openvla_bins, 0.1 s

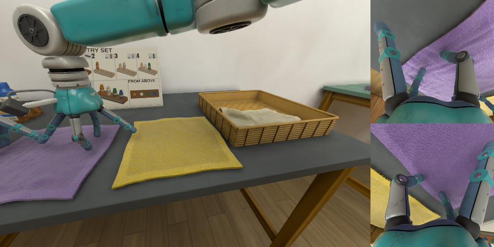R -227 38 321, -1 90 44, -26 -43 87, 43, tips 0 -28 123, 96 0 108, 0 28 123, -96 0 109. L -427 56 288, -1 89 45, -28 -44 85, 43, tips 0 28 124, 90 0 114, 0 -28 123, -96 0 109. Base. Head -25 28. Camera 217, 0 -89 -46

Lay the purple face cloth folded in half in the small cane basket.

127 132 130 128 128 128 87 128 128 128 128 128 128 128 128 128 128 128 128 128 132 130 128 128 128 88 128 128 128 128 128 128 128 128 128 128 128 128 128 128 128 128 128
